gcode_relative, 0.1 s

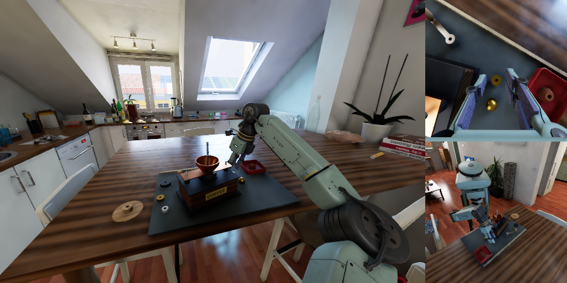R 791 60 57, 18 29 -94, 85 -52 0, 39. Base. Head 13 19. Camera 247 21 352, 92 21 -32, 22 -97 0

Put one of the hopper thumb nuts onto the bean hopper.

G91 G1 X0.0 Y0.1 Z-5.7 A-0.2 B-0.1 C0.0 S38.7
